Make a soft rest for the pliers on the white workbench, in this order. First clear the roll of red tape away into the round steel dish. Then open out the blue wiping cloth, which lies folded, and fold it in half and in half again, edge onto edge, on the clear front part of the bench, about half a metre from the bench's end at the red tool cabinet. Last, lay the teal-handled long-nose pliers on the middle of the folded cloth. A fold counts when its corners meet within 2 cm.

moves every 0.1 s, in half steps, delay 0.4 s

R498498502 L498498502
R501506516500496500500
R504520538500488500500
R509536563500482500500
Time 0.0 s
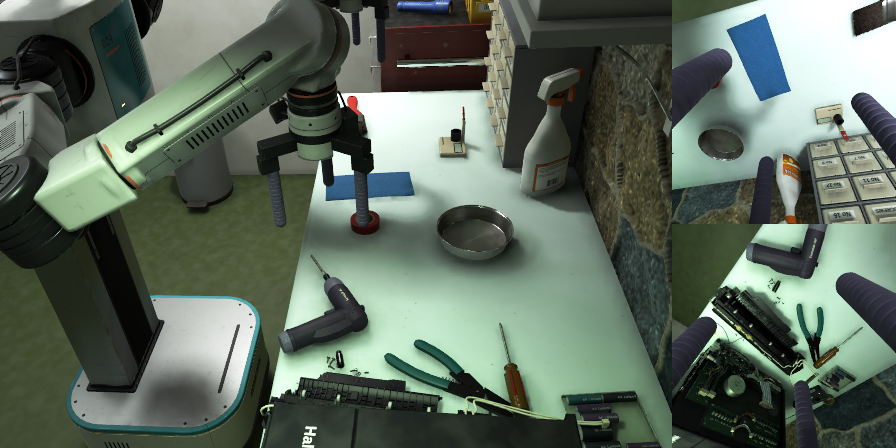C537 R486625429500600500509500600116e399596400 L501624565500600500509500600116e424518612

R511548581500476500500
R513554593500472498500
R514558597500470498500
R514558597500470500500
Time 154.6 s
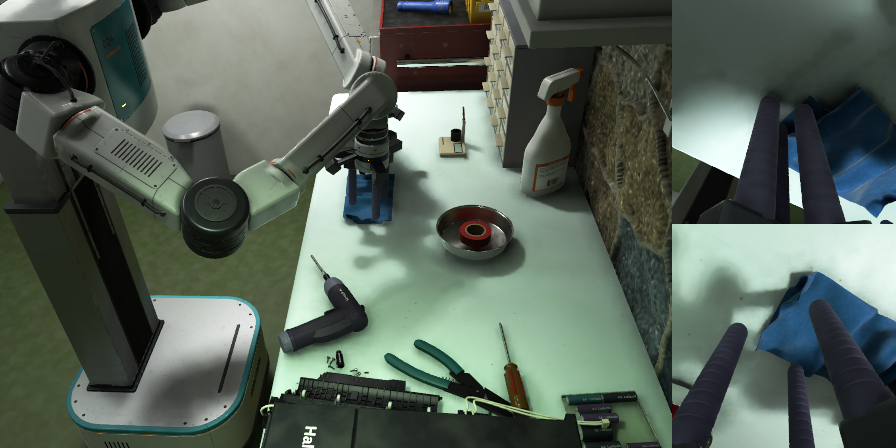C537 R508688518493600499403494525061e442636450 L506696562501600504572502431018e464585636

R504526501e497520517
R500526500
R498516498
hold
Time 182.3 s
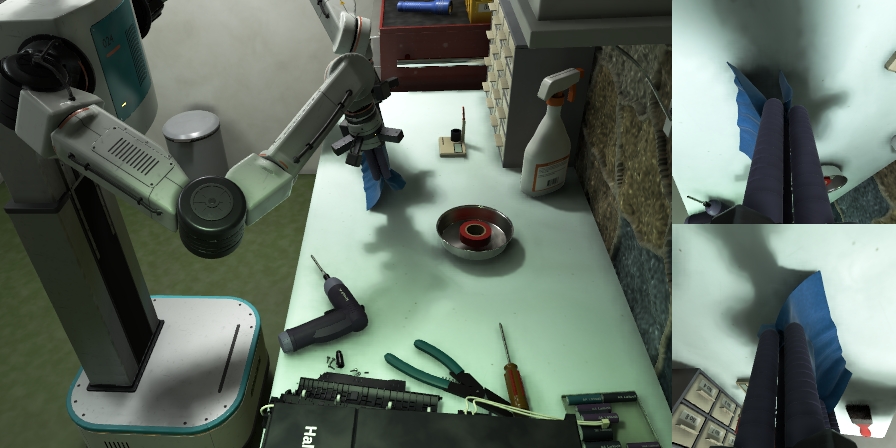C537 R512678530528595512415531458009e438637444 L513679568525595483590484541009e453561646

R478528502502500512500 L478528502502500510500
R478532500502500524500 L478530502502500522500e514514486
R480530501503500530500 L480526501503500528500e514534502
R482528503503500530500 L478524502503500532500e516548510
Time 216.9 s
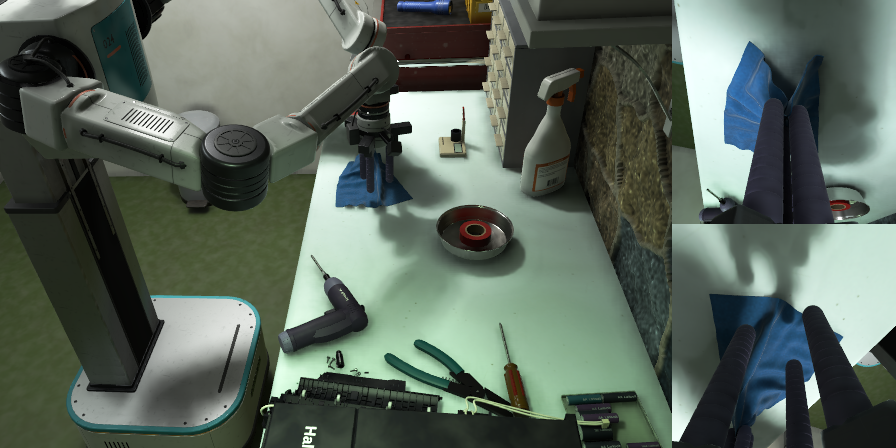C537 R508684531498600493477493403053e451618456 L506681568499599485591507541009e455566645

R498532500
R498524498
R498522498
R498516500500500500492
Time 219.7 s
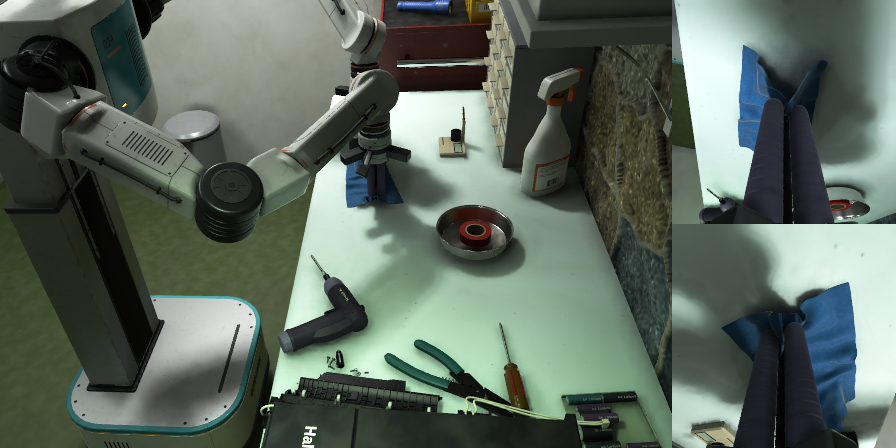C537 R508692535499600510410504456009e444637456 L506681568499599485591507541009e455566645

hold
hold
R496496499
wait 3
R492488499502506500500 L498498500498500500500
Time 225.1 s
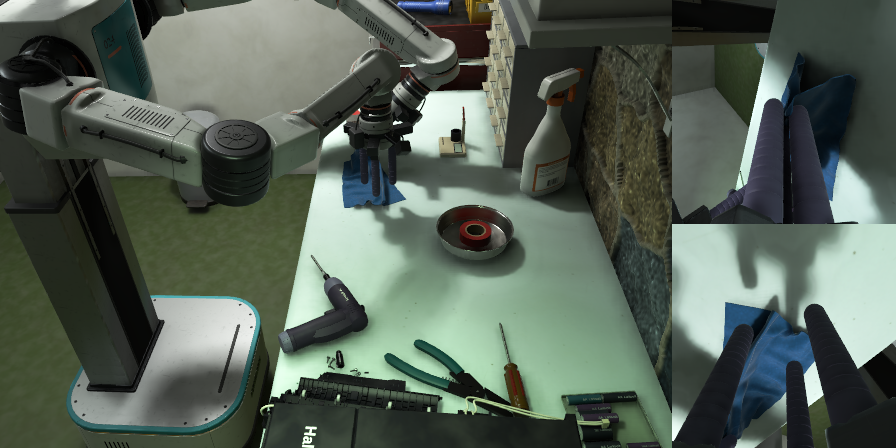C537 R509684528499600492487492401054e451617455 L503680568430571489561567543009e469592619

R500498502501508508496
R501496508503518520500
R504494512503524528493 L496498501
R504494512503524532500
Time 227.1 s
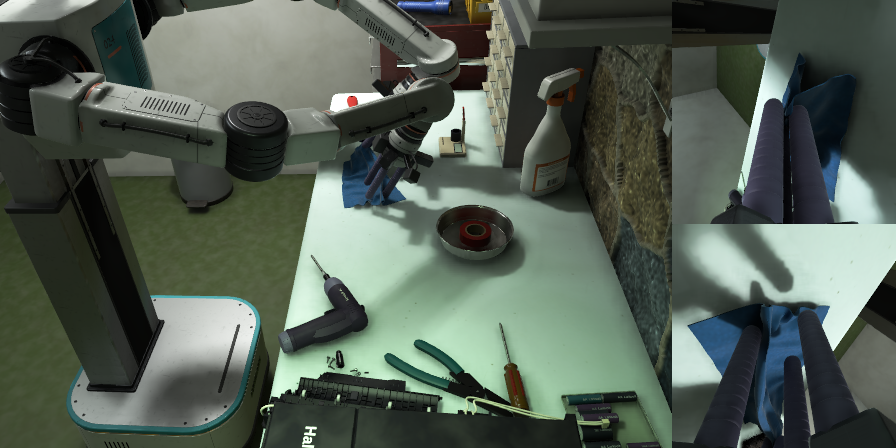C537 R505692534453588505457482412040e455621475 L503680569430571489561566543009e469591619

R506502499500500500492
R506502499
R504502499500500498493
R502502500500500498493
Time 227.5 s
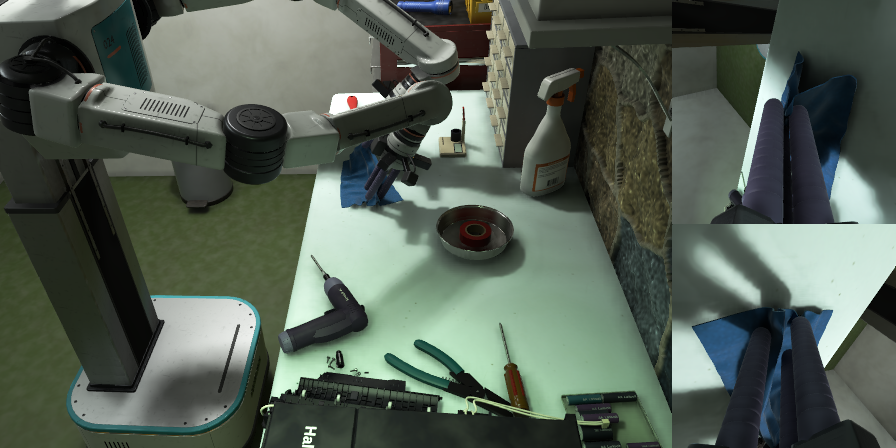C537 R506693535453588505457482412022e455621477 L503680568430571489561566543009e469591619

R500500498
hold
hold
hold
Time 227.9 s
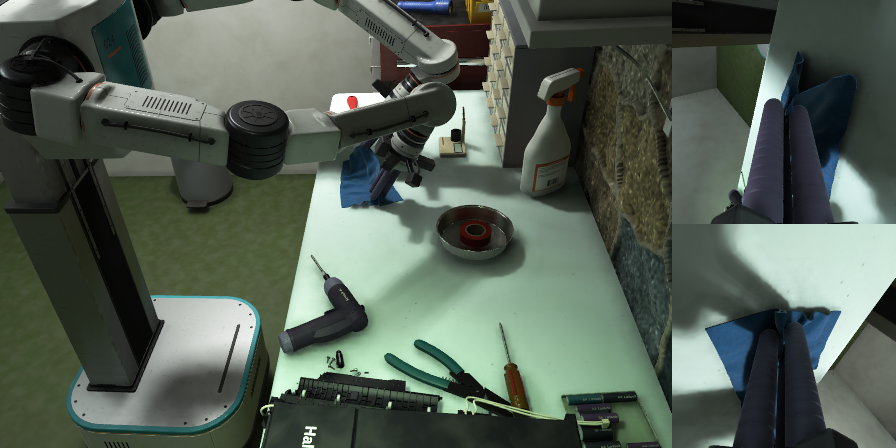C537 R508694535453588505457482412009e456621479 L503680568430571489561566543009e469591619

R494496499499508506500 L496498499500498502500
R490492500498516514500 L496498499499498506500
R488492502497518517500 L496498501499498506500
R488492502497518517500 L494498501499498504500
R488492500496520515500
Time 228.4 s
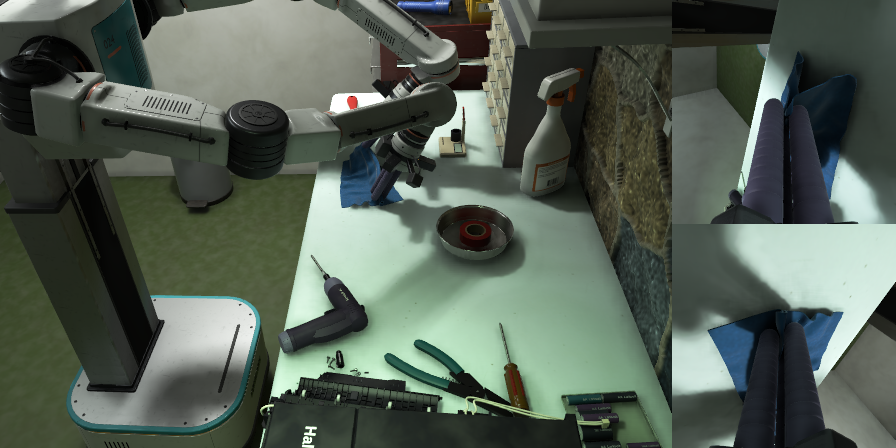C537 R508694535451587505455480413009e456621480 L503680568430571489560567544009e469592619

R486490500496520515500 L494496499500500502500
R486490500497518517500 L493496497501500504500
R486488500496518515500 L494498499
R482484501494520515500 L494498501500500502500
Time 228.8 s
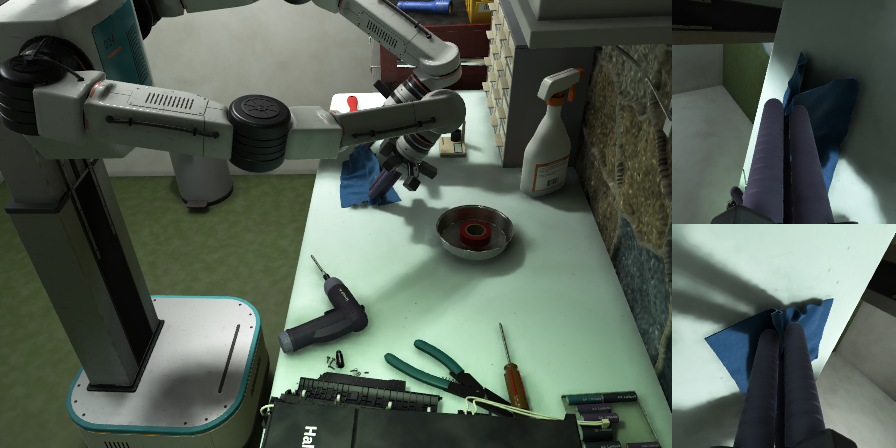C537 R506693535442581511446472421009e456621485 L502680569428568487557569544009e469593618

R480482499492520515500 L494496499500498502500
R478480500492518513500 L494496499
R478478500492518513500 L494498501500500502500
R479478497494518513500 L494498499498500502500
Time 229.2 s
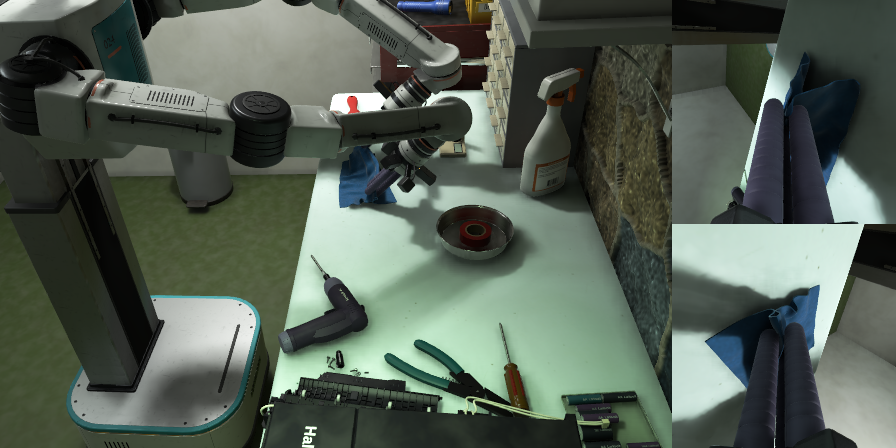C537 R504691536435574518439463430009e456621487 L502680569426566487556570544009e469594618

R482478499494516513500 L494498499498500502500
R482476499494514511500 L494496499501500504500
R482472501493512509500 L494496499
R483474497493512509500 L494498499500500502500
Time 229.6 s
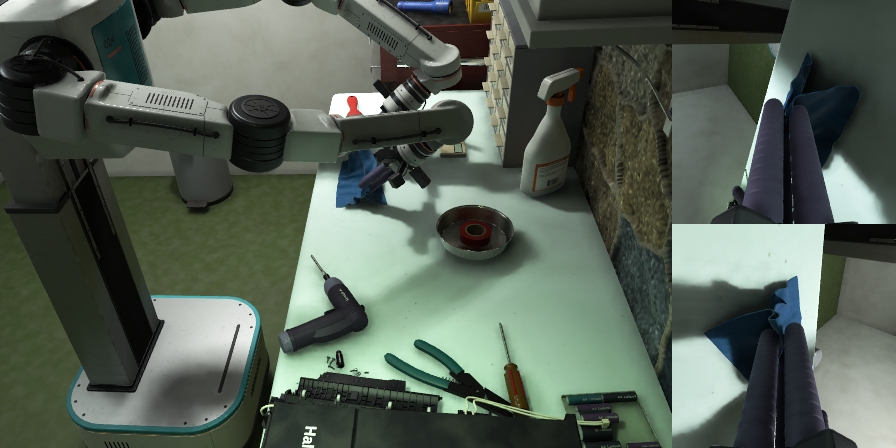C537 R501686536430568523434452442009e456622483 L501680569425565487554572544009e469594618

R486474498493510507500 L494496501
R489484498497506505500 L494498501
hold
hold
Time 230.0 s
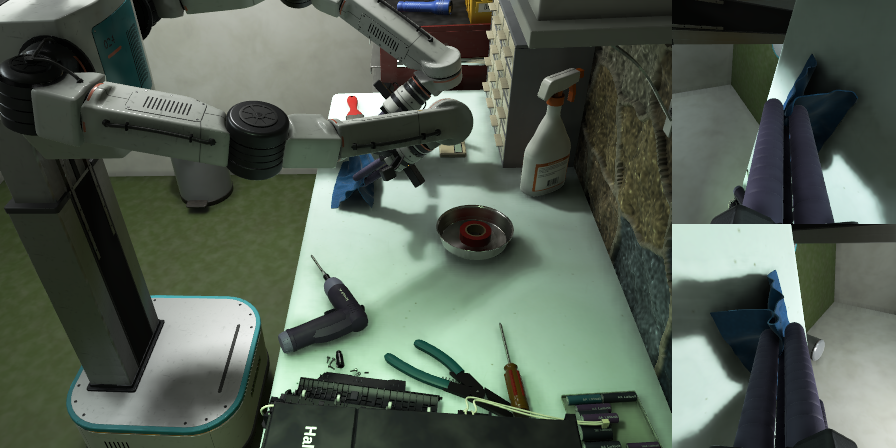C537 R498681536428564527433444451009e455622478 L501680568424563487553573544009e469595617

hold
hold
hold
R494498501
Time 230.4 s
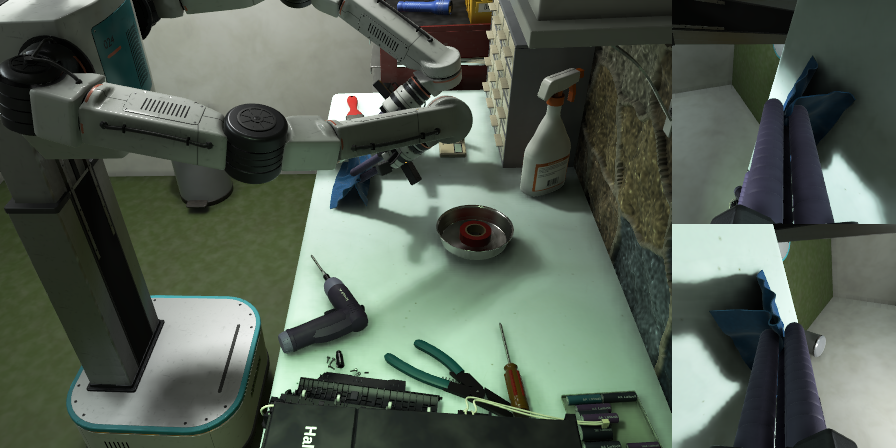C537 R497680536427563528433442454009e455622477 L500680569424563487553573544009e469595617

R492498501 L494498499
hold
hold
R496498499
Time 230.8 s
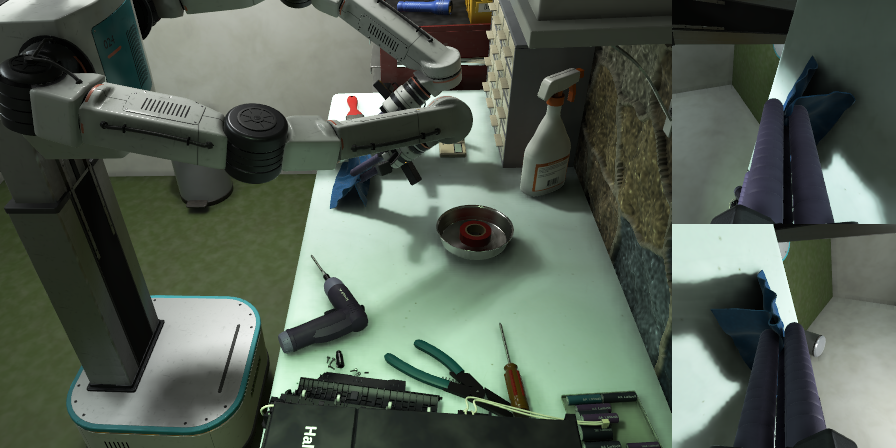C537 R497680536427563528433442454009e455622477 L500680569424563487553573544009e469595617

hold
R494496499 L496496501
R490488500500500502500 L492488499500500502500
R486480498 L488478500501498504500
R484476499501500504500 L486474500501500504500
R482476501 L482476501501500504500
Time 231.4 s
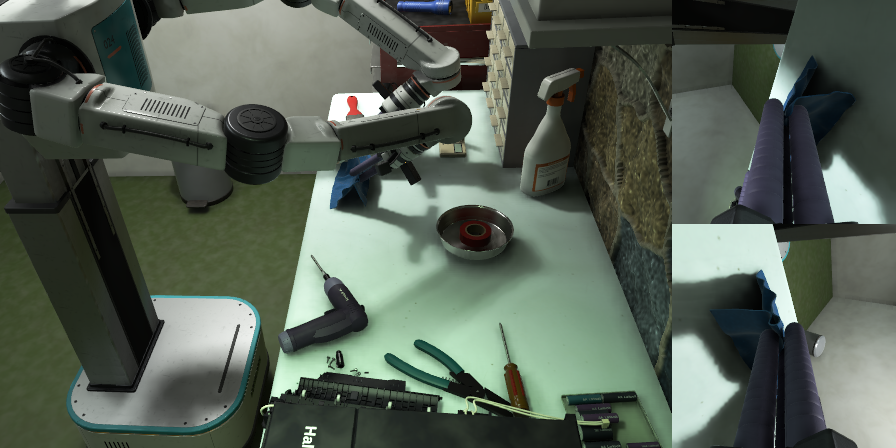C537 R497680536427563528433442454009e455622476 L500680569424563487553573544009e469595617

R478478502501500504500 L478478502501500504500
R472480501501500504500 L474480502501500504500
R468484501499500504491 L470484503501500504500
R466488502501500504500 L466488502501500504500
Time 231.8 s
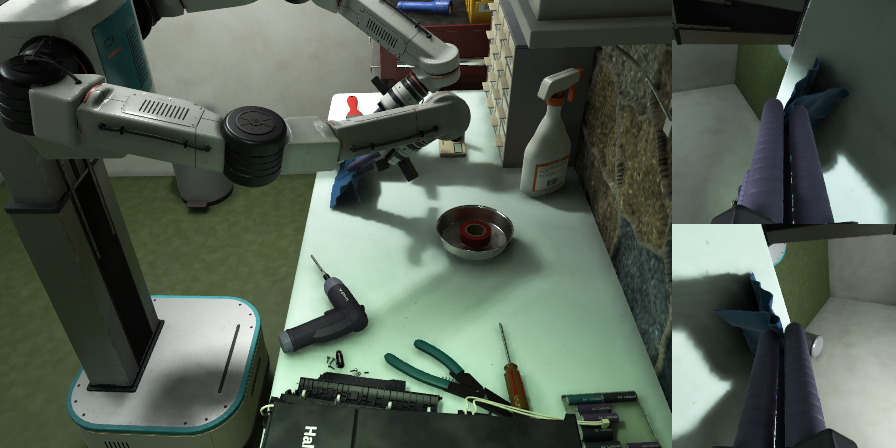C537 R495676536426561528434441454009e455621473 L498675569422561487551574544009e469592619

R476494502 L478492502
R490496500500500502500 L492496501
R498498500
hold
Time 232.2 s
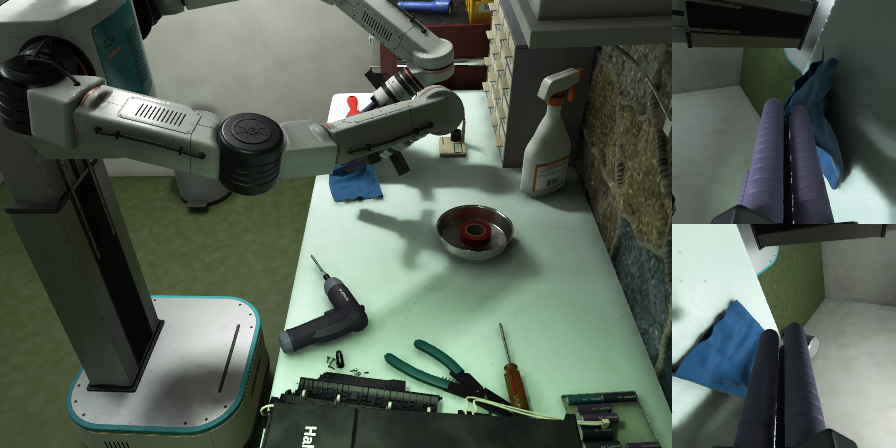C537 R490672536425559528435439454009e453623467 L492672569421559487549575545009e468587623

hold
hold
hold
hold
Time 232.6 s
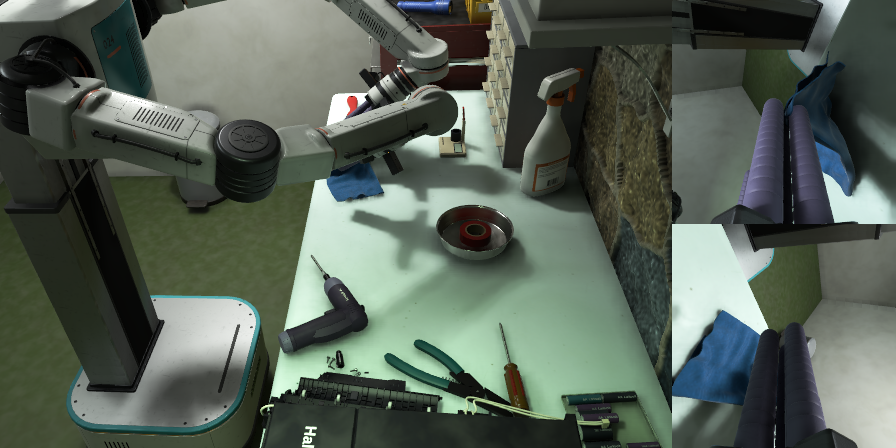C537 R488672537424558528436438454009e453624467 L491672569420559487548575545009e468587624

hold
hold
hold
hold
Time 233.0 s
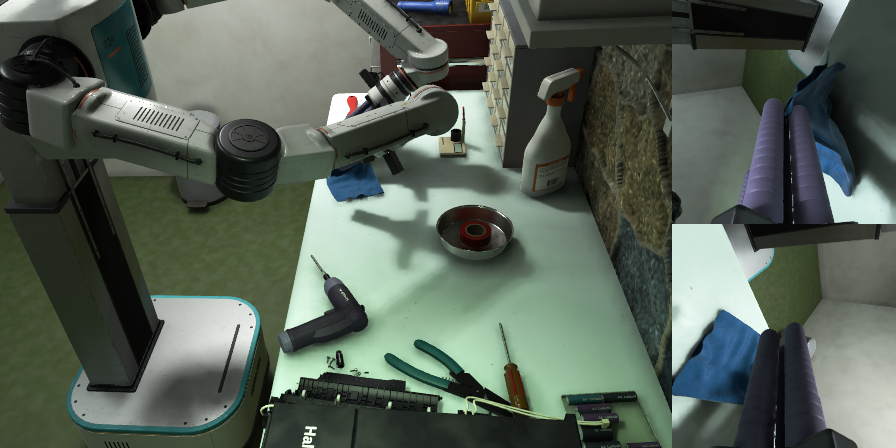C537 R488672537424558528436439454009e453624467 L491672569420559487548575545009e468587624

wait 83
R504504485503496483500
R510512472509492466500
R512516465510492460500
R515518467510492460510
R518518473510490460504
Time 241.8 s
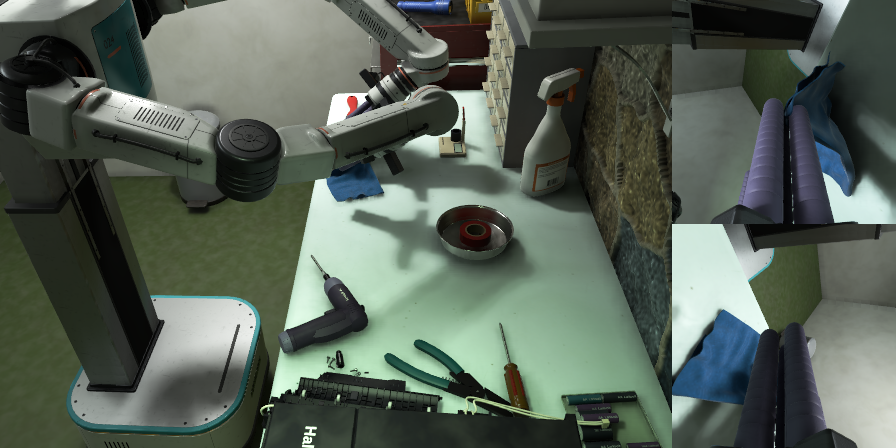C537 R488672536425559528435440453009e452624465 L491672569420559487548575545009e468587624

R519524479510490460525
R520528487512490460500
R520532488512490460540
R523532490510492460500
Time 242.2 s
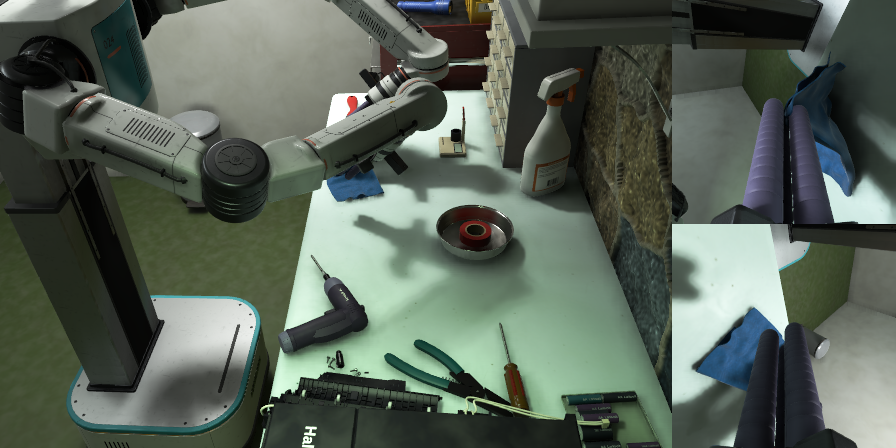C537 R492676529444578528424465445016e447627452 L491672569420559487548575545009e468587624

R521532492510492460521
R519532495510492462500
R517526495509492466500
R512514496505496479500
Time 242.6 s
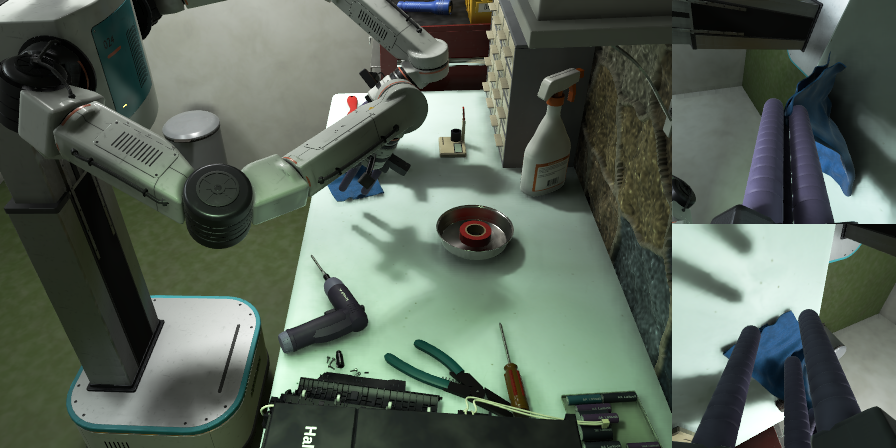C537 R497683526467589532422494437056e440634443 L491672569420559487548575545009e468587624

hold
R500498500500500498500
R498498500e501508508
R498498500
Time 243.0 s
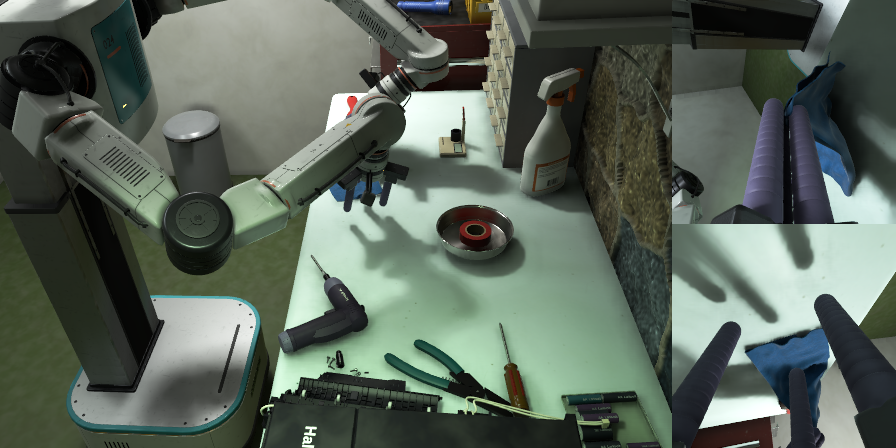C537 R501689525489593536428518433075e433640438 L491672569420559487548575545009e468587624

hold
hold
hold
hold
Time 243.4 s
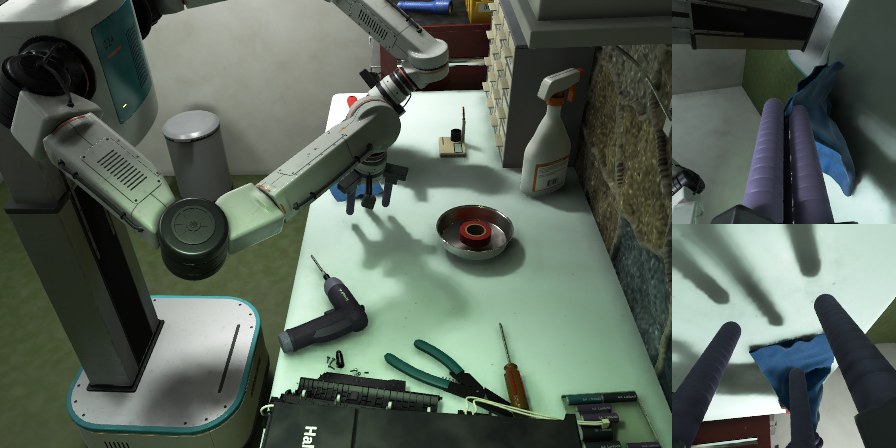C537 R502689525491593536428519433075e433641438 L491672569420559487548575545009e468587624

R500500502
hold
R498498500
hold
hold
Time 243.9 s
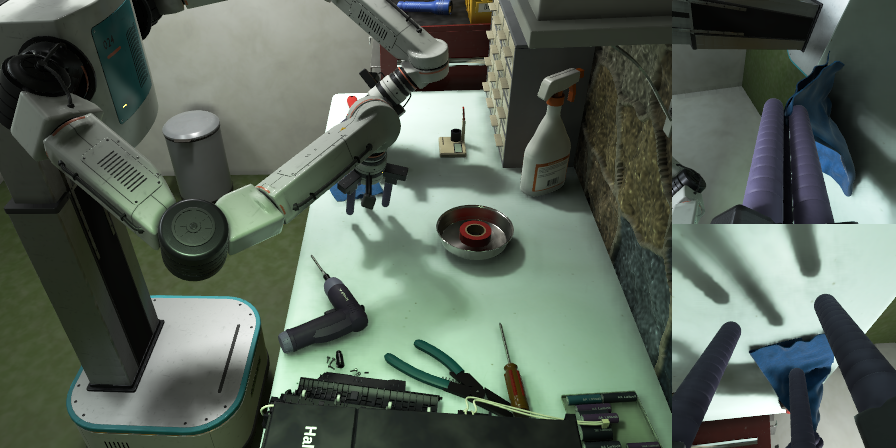C537 R502689525491593536428519433075e433641438 L491672569420559487548575545009e468587624

L500506510
L501512520500500498500
L502514522
L504514522498498498500
L504514522498498498500
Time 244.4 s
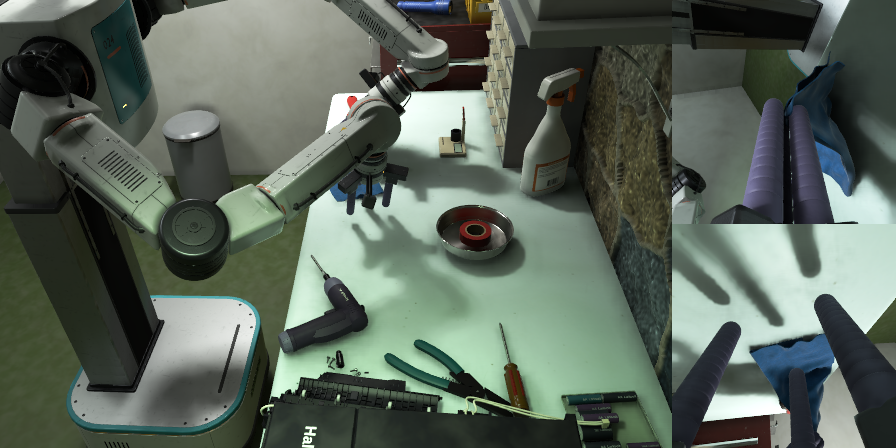C537 R502689525491593536428519433075e433641438 L491672570420559487548575545009e468587624

L501512520500500498500
L500508512
L498502502500500498500
hold
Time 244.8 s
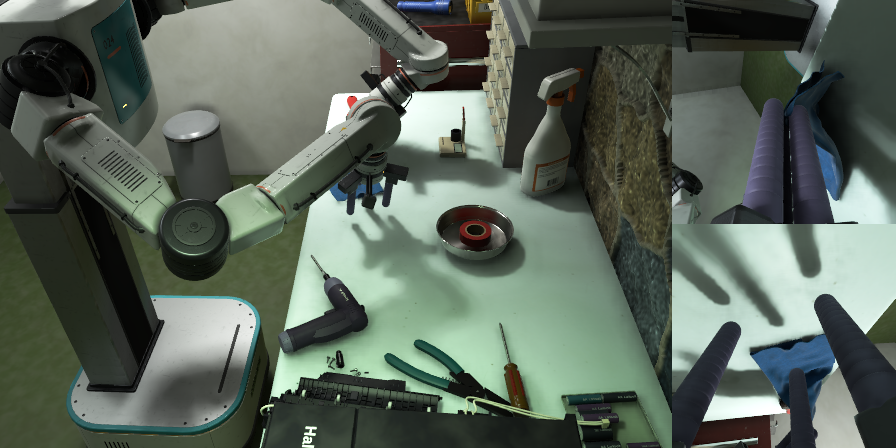C537 R502689525491593536428519433075e433641438 L492676575421559485548575544009e467589627

hold
hold
hold
hold
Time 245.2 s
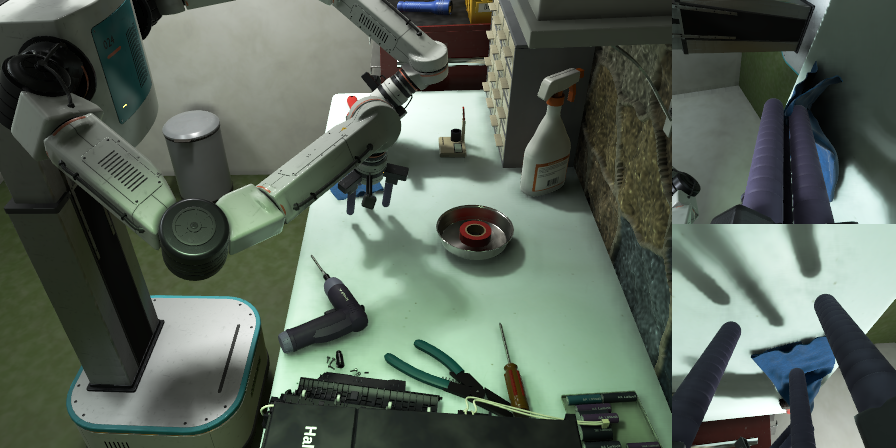C537 R502689525491593536428519433075e433641438 L493677576421560486549575544009e467590627

hold
hold
hold
L498498502
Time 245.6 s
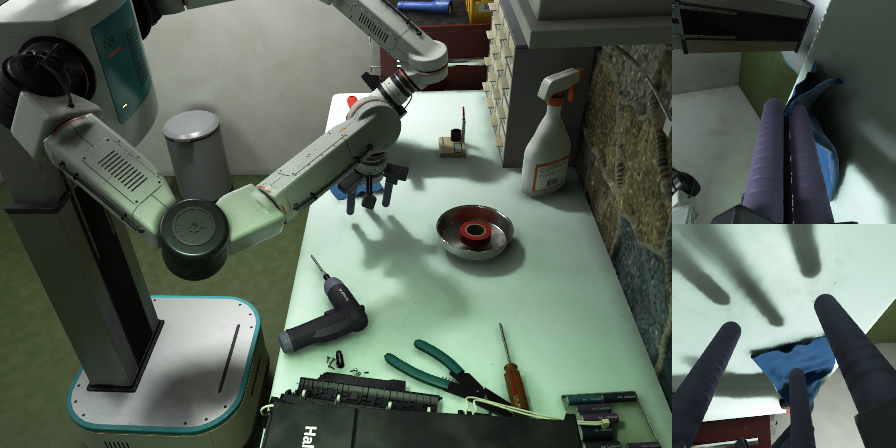C537 R502689525491593536428519433075e433641438 L493677576421560486549575544009e467590627

L509502503
L519506505500500498500
L523510506499500496500
L524510508501500496500
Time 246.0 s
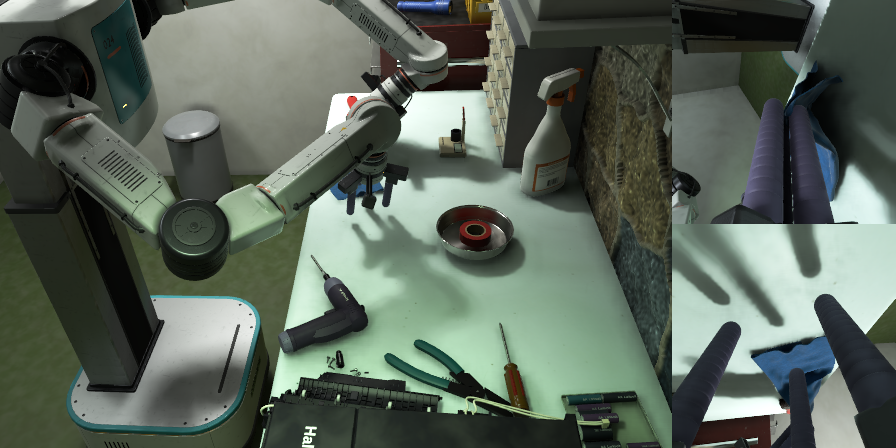C537 R502689525491593536428519433075e433641438 L493677576421560486549575544009e467590627

L522510511501500494500
L522510511499500494500
L522510511499500494500
L518510511499500494500
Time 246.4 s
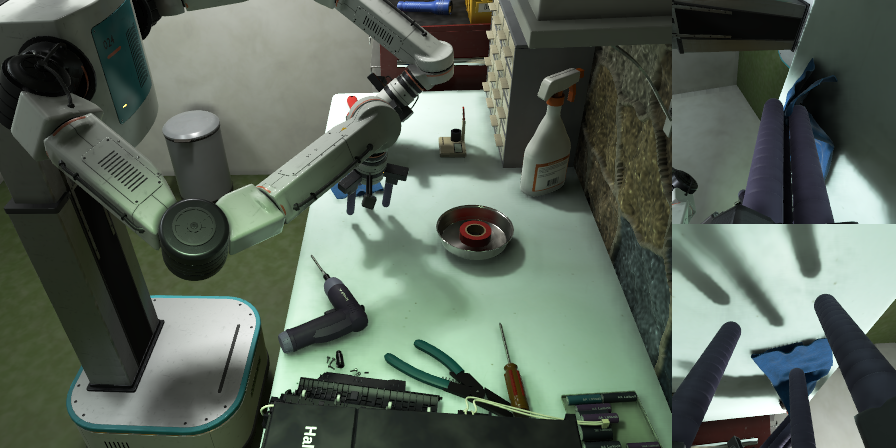C537 R502689525491593536428519433075e433641438 L498679578422562486551574544009e468593624

L509506507
L500500502502500498500
L496498501
hold
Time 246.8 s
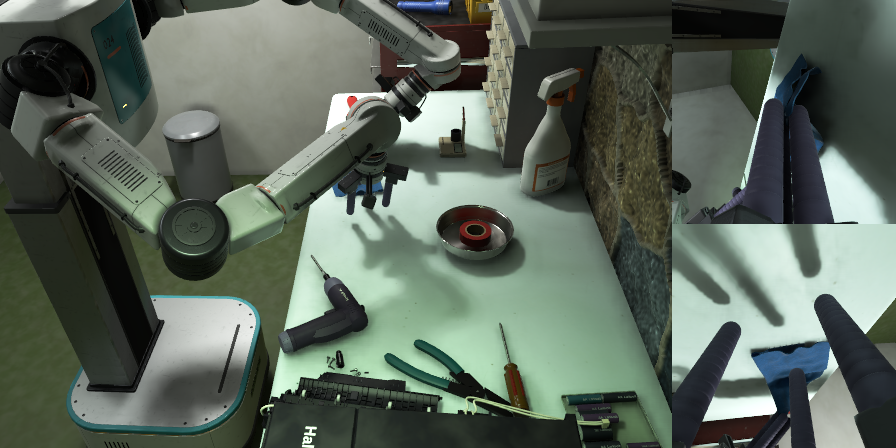C537 R502689525491593536428519433075e433641438 L503682580425565485554572544009e469596622

L498500500
L507506505500500498500
L515512508499500496500
L518516509499500496500
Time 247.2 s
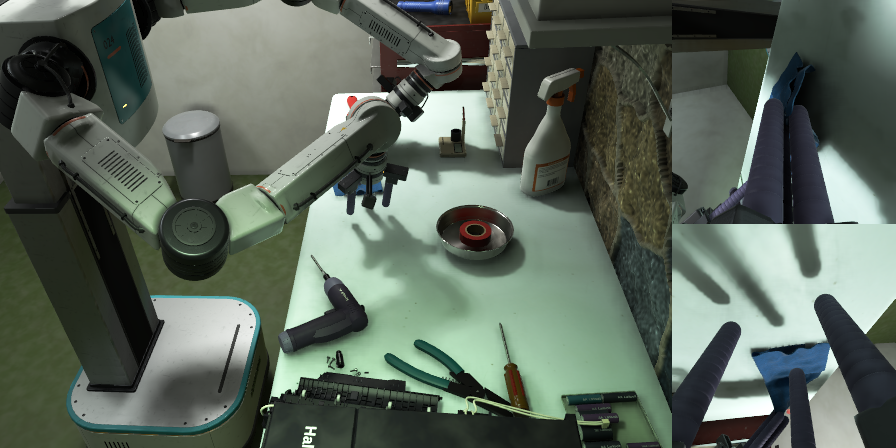C537 R502689525491593536428519433075e433641438 L504682580426565486554571544009e469596622

L518516509497500496500
L518516509493506493500
L517516507486514490500
L515514506478522489500
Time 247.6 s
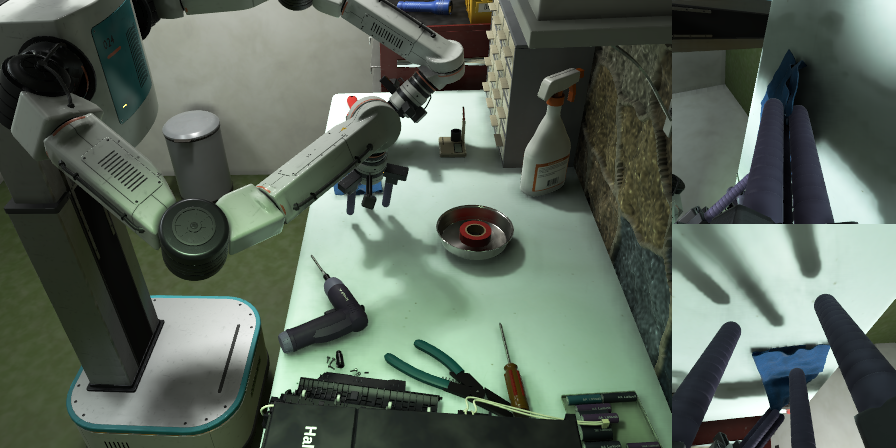C537 R502689525491593536428519433075e433641438 L507685582427567485556571544009e469599619

L515514506472528488500
L515514506470530489500
L513514504472528488500
L505508503485516492500
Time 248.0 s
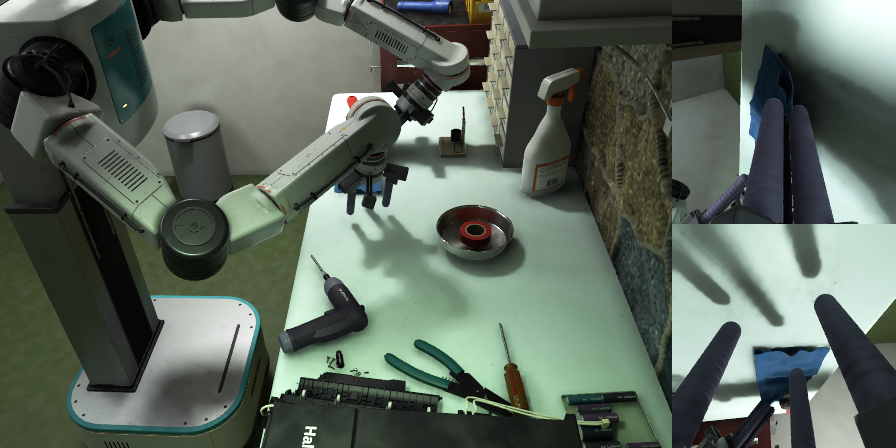C537 R502689525491593536428519433075e433641438 L512689583429569485563571530009e469605617

L496500503495504497500
L494496501
hold
hold
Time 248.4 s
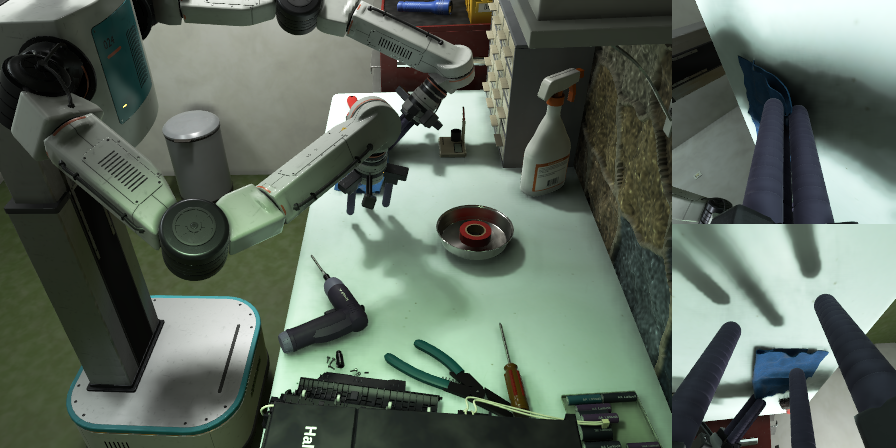C537 R502689525491593536428519433075e433641438 L516692584431571485571570504009e469610613

hold
hold
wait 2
L492496499500500500510
L494494501500500500515
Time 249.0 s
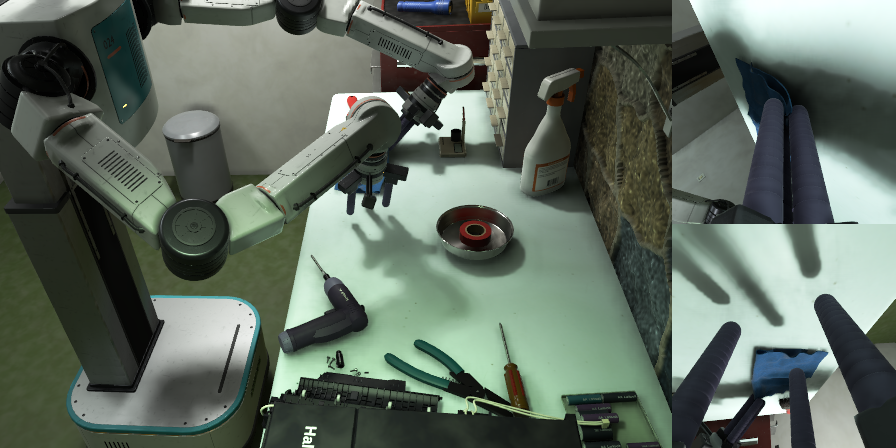C537 R502689525491593536428519433075e433641438 L516692584432571484572570504009e469610614

L498494502
L500494502500500498500
L502496502498500490500
L507496505499500480500
L509496507498502476500e494458550
L511496504498502474500
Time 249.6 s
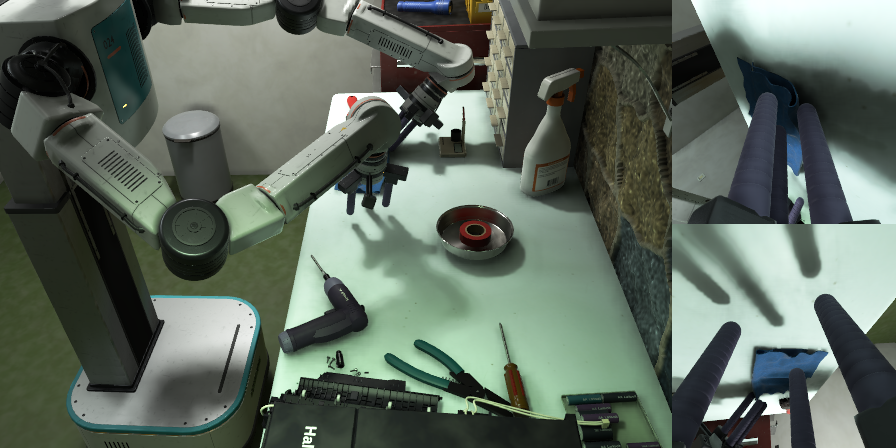C537 R502689525491593536428519433075e433641438 L516691584432571484572570504024e469610614

L511492506495504472505
L510478511488514467500
L507470515486522464510
L499468518486528462500
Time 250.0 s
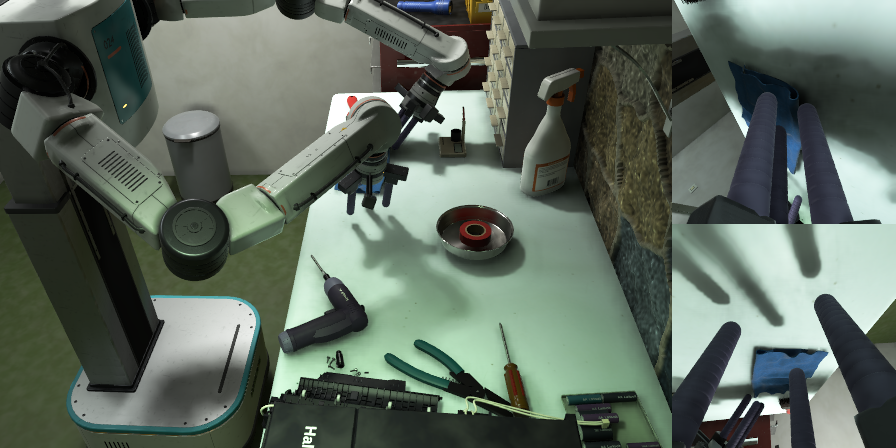C537 R502689525491593536428519433075e433641438 L518691585442580484581559502024e468599625

L489472520486532464512e459468584
L476482524486536466500
L462494529487538468513
L456498528487540470500
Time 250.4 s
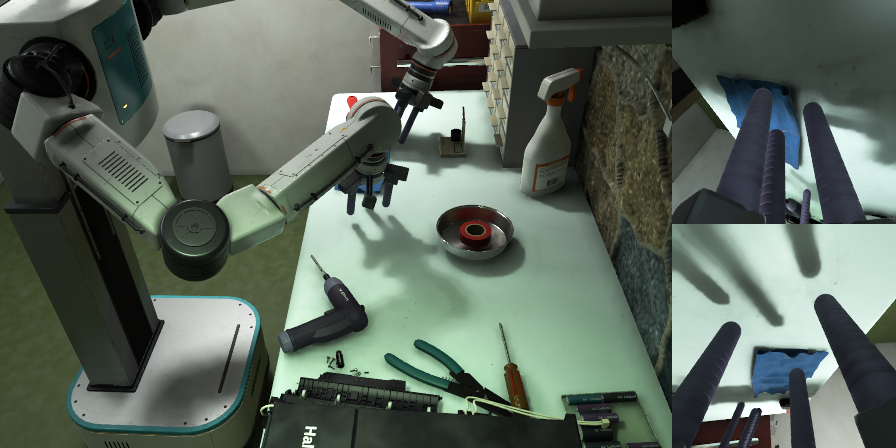C537 R502689525491593536428519433075e433641438 L521687588462591483592536487037e462587641

L454498528489542469509
L457498523489538471500
L463498518490532477500
L478498512496520487500
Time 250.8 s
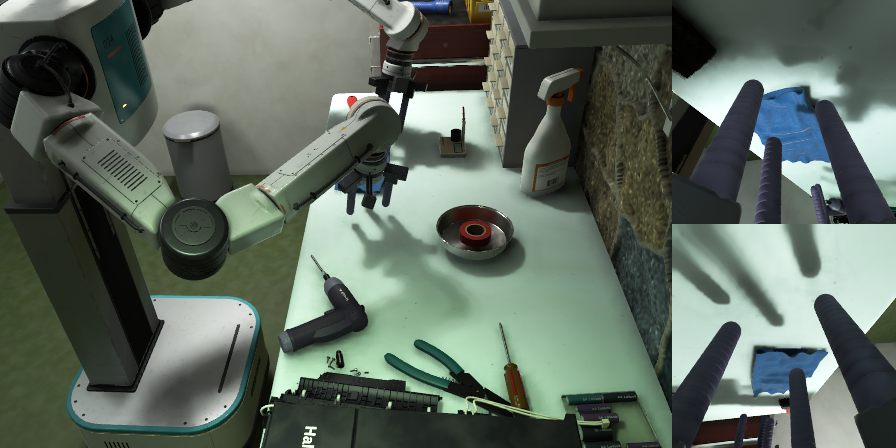C537 R502689525491593536428519433075e433641438 L515684594482596481591509459062e451584661

hold
L498498498500500500500
hold
L498498498500500500489
